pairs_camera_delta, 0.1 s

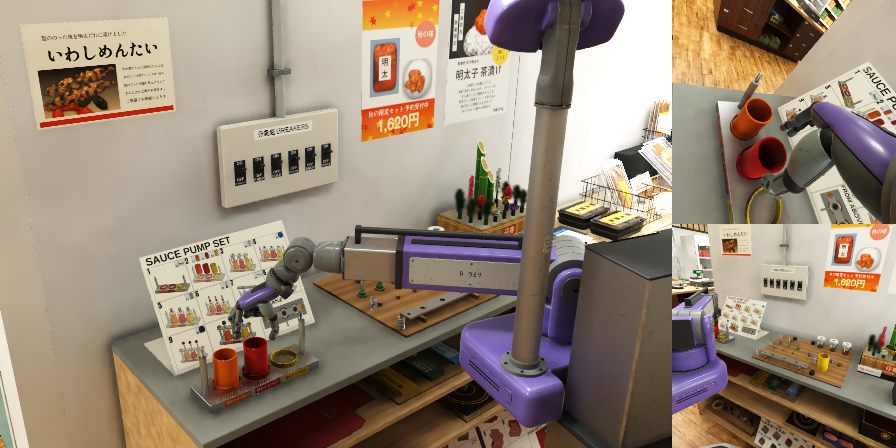R -191 257 1556, 0 93 36, -99 -4 12, 68, tips 15 6 122, 24 89 123, 6 89 123, -8 31 76, -18 32 67. Base. Camera 925, 0 -93 -36

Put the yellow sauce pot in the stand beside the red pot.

position x=+10 y=-28 z=+4 rotation rx=+0.0 ry=+1.4 rz=+0.5 grip=+2 thumb thumb_x=+1 thumb_y=-1 thumb_z=+0 index index_x=+0 index_y=-1 index_z=+0 middle middle_x=+0 middle_y=+1 middle_z=+0 ring ring_x=+0 ring_y=+1 ring_z=+2 little little_x=+0 little_y=+1 little_z=+4 | base forward=+0 left=+0 turn_left=+0.0
